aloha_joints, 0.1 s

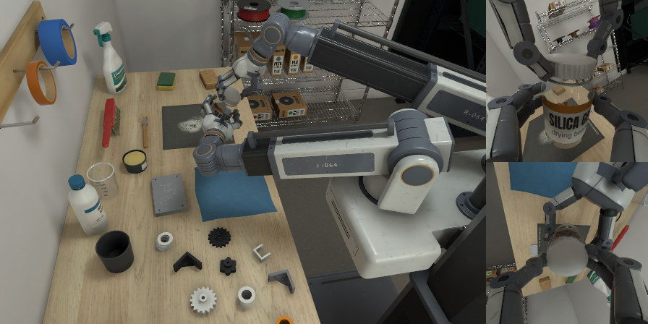R joints -60 100 245 0 -73 -41, 436 495 232, 23 40 -89, -23 91 35, 52, tips 0 -35 145, 12 33 146, -12 33 146. L joints 69 73 50 89 -86 -43, 444 518 183, 95 -30 -4, -29 -85 -44, 63, tips 0 41 145, 12 -40 147, -12 -39 146. Torso joints 702. Camera -424 639 817, 69 -15 -70, -18 -98 4
[1.204, 1.275, 0.050, 1.548, -1.499, -0.747, 0.50, 0.000, 0.041, 0.145, 0.012, -0.040, 0.147, -0.012, -0.039, 0.146, -1.044, 1.749, 0.245, 0.001, -1.271, -0.720, 0.41, 0.000, -0.035, 0.145, 0.012, 0.033, 0.146, -0.012, 0.033, 0.146, 0.702]

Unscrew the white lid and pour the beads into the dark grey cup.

[1.204, 1.275, 0.050, 1.548, -1.501, -0.749, 0.38, 0.000, 0.011, 0.138, 0.012, -0.017, 0.143, -0.012, -0.017, 0.143, -1.044, 1.751, 0.247, 0.004, -1.277, -1.248, 0.29, 0.000, -0.007, 0.136, 0.012, 0.012, 0.141, -0.012, 0.012, 0.141, 0.702]
